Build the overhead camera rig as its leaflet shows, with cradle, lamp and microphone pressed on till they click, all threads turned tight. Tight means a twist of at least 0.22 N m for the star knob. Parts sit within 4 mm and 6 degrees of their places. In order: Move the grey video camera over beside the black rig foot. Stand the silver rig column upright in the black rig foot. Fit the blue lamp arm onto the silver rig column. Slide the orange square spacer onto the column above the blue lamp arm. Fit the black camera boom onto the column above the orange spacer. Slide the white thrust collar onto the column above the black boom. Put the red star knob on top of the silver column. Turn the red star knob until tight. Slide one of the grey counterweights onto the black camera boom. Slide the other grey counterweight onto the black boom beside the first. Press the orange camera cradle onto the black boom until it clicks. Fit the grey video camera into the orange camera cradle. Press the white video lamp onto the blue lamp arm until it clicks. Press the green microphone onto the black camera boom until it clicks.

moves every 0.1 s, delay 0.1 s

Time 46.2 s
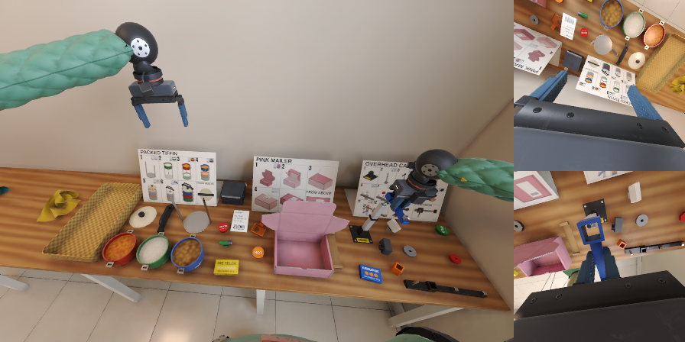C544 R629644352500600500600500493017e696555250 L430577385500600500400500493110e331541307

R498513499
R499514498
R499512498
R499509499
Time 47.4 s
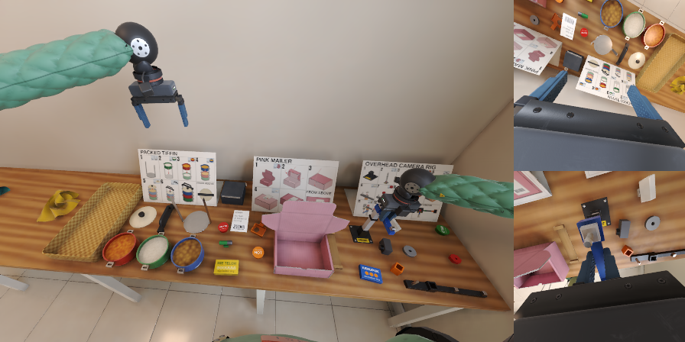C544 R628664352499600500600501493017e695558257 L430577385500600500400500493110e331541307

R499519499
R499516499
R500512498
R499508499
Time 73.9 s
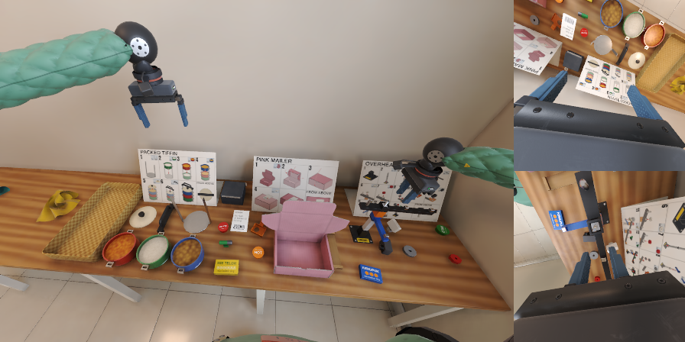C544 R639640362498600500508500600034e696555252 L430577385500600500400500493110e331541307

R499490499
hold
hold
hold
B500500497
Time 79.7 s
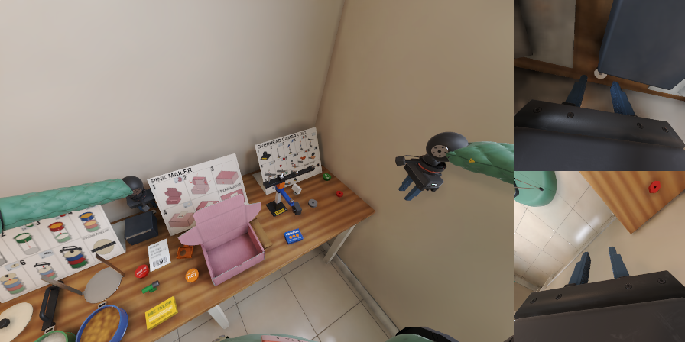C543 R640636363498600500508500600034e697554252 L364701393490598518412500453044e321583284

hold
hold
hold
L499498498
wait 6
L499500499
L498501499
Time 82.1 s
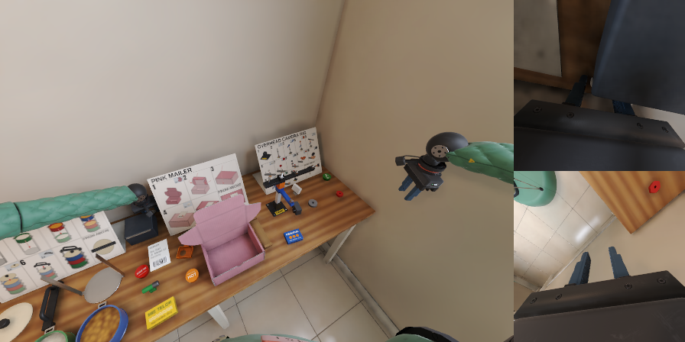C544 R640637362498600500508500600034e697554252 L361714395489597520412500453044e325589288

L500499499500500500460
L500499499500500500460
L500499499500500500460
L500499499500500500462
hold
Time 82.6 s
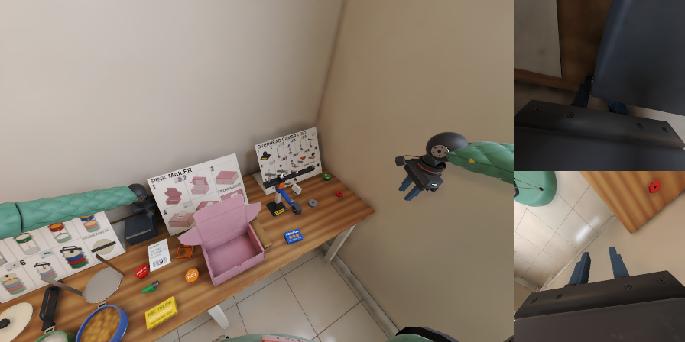C544 R640637362498600500508500600034e697554252 L361714395489597520412500453028e325589288

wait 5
L499497499
L499495499
L499490499
L500484499e499493502
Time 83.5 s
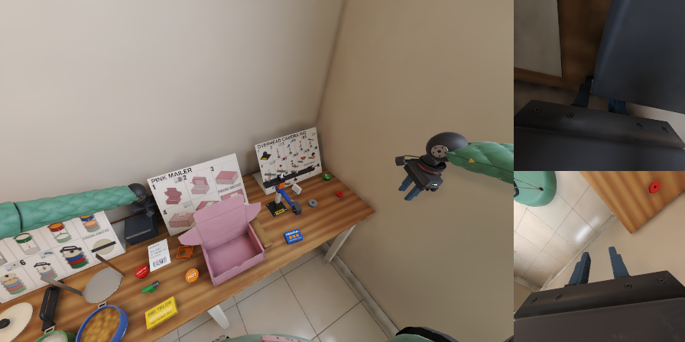C544 R640637362498600500508500600034e697554252 L361714395489597520412500453028e325589288

L498474497e496488499
L497464495e492484492
L496454493e490481489
L497446494e489479486
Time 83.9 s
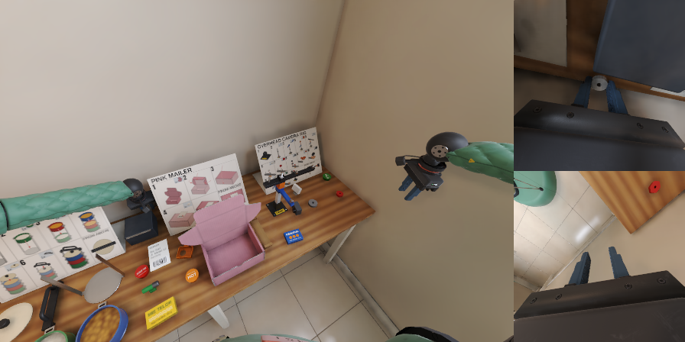C544 R640637362498600500508500600034e697554251 L361703394489597520412500453028e321583284

L498440496e490479487
L499438498e492479490
L499437499e493481490
L500437500e494481491
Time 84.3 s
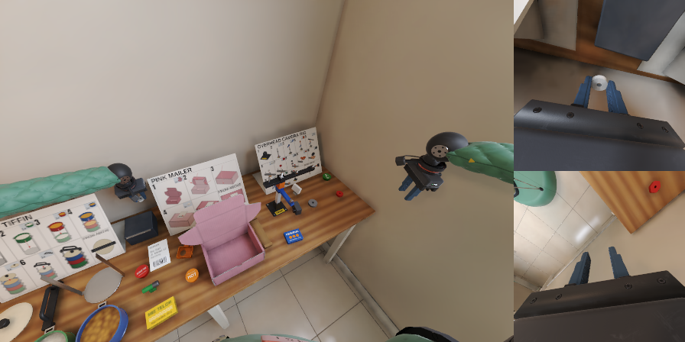C543 R640636363498600500508500600034e697554252 L360678393489597520411500454028e316573277

L504439500500501500500e496482495
L511443500500502500500e498486499
L521448501500503500500e502490508
L531456504499504500500e505492516
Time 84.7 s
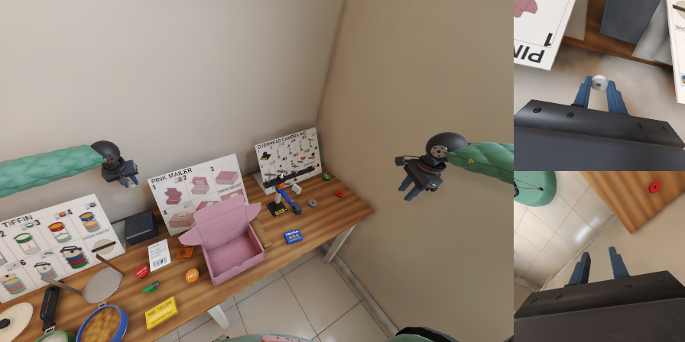C543 R640637363499600500508500600034e697554252 L363652393490597521411500455028e313565272

L543467506500505500500e510495527
L553479507500506500500e513500533
L559487507500508500500e517502539
L562490506499508500500e519503541
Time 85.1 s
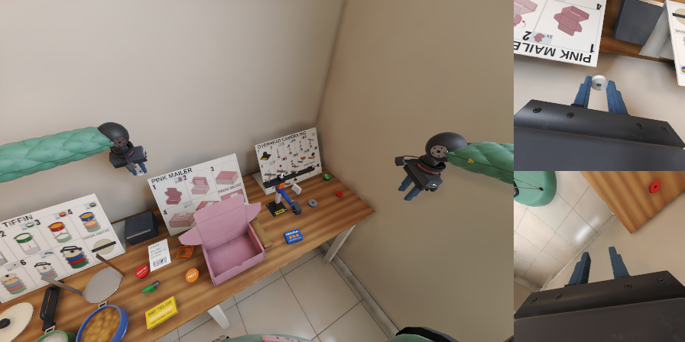C543 R640637363499600500508500600034e697554252 L381638396491597521408500462028e316562280

L564490504500508499500e521504541
L562490503500509499500e522503540
L561490502500509500500e525502542
L562491502500508500500e528501544
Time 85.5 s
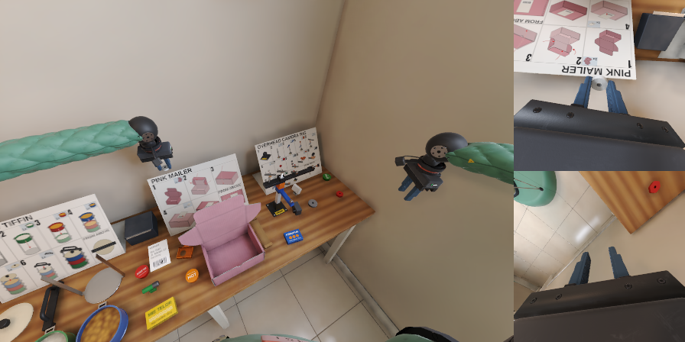C544 R639637362498600500508500600034e696554252 L408634398494597521404500474028e323563295

L561492503500508499500e529502542
L561492503500508499500e532503542
L561494503500508500500e537504544
L561498502500509500500e538505542
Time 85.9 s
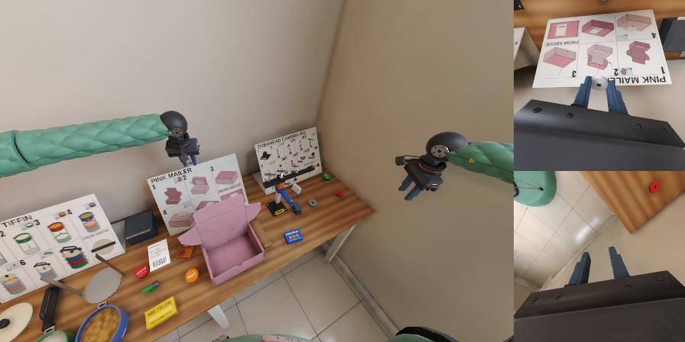C544 R639637362498600500508500600034e696554251 L435631399497598522401500486028e335563313

L561502502500509500500e542507542
L559505502500508500500e542507539
L561507502500508499500e546511538
L561508502501508499500e548511536
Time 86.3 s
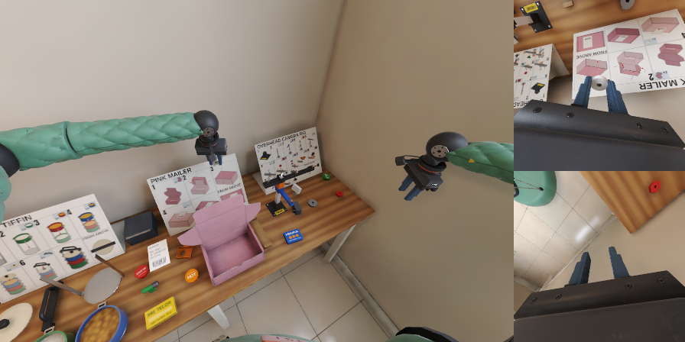C544 R639636362498600500508500600034e696554251 L462632401499598521400499498028e351564329

L560509502501508499500e548510533
L562509502500509500500e553511533
L561507502500509500500e556510531
L561506502500508500500e556509528
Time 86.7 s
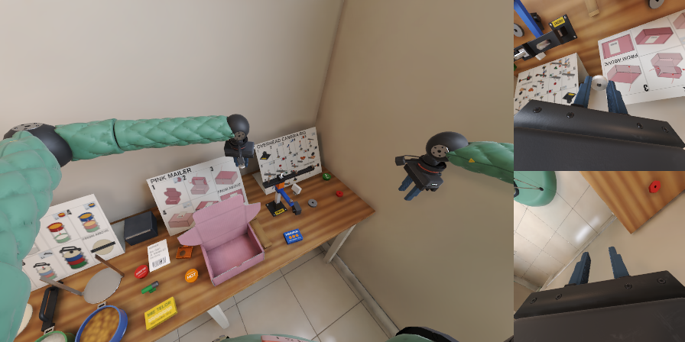C544 R639637362498600500508500600034e696554251 L489636402502598521401499511028e371568343

L560505502501508499500e557510525
L556505502501508499500e554509521
L550505501500507499500e549508517
L541505501500506500500
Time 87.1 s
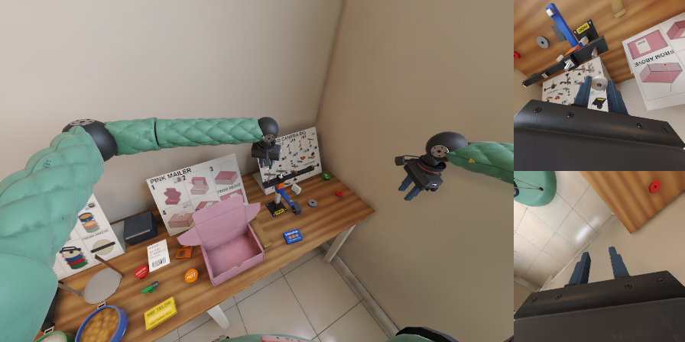C544 R638637362498600500508500600034e695554251 L515639404504598521403499523028e392571353

L529505500501504500500
L519504500501503499500
L510502499
L503501499
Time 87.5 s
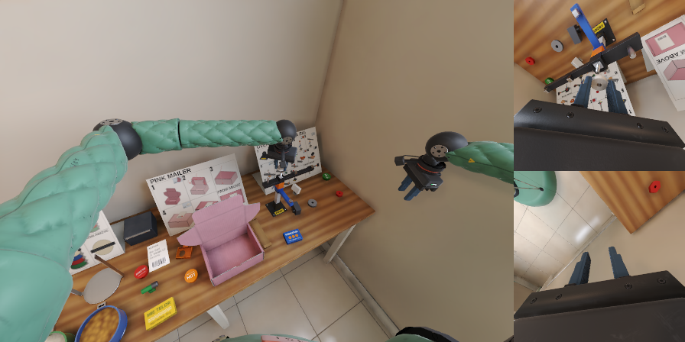C544 R638637362498600500508500600034e695554251 L529642404506598521405499530028e404573357

L500500499
hold
hold
hold
hold
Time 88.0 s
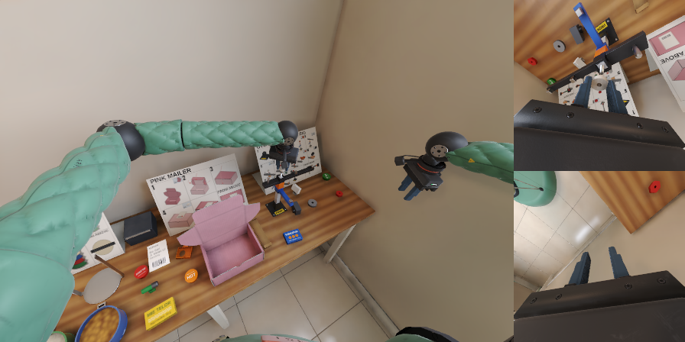C544 R638637362498600500508500600034e695554251 L530643405506598521405500530028e405574357

hold
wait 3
L498499497
L497500495500500501500
L496502493
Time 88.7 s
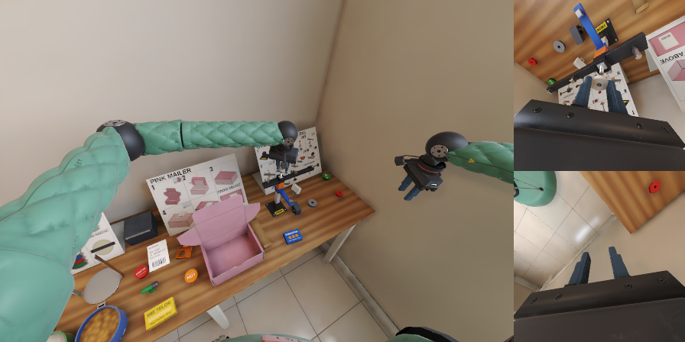C544 R638637362498600500508500600034e695554251 L530643404506598521405499530028e405574357

L496503492
L496504494
L497504497
L498504499
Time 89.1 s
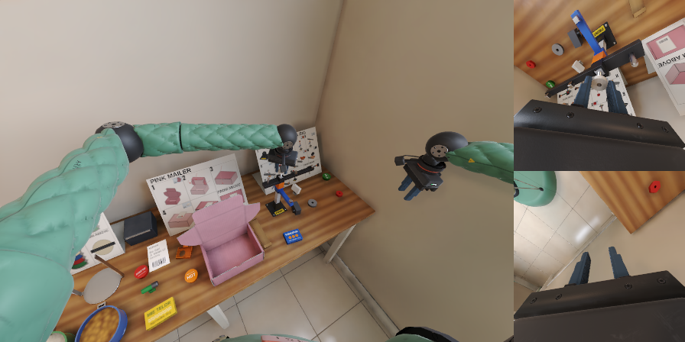C544 R638637362498600500508500600034e695554251 L529645402505598521405499530028e404575357

L499503499
L499501499
L499502499
hold
hold
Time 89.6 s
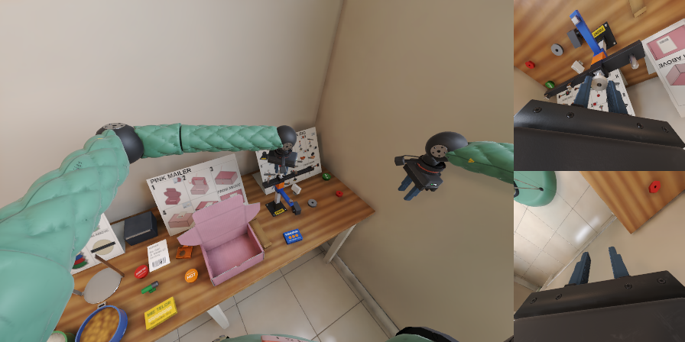C544 R638637362498600500508500600034e695554251 L529646402505598521405499530028e404576357

hold
L499501499
L499500499
L499499499
L499498499
L499499499
L499501499e507500502
L499502499
